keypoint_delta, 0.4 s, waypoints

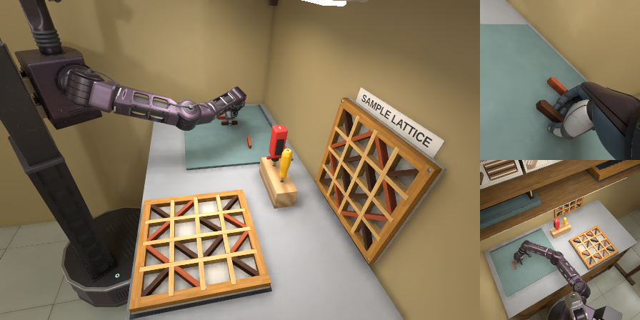R -23 589 1067, 0 100 0, -19 0 98, 20, tips 13 23 105, 20 55 105, 6 55 105, -8 34 56, -18 33 50. Base. Camera 614, 3 61 79, 100 -5 0

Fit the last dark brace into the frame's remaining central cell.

R500500500496500519504499481t500510500i500491501m500491500l500500500 B500500500
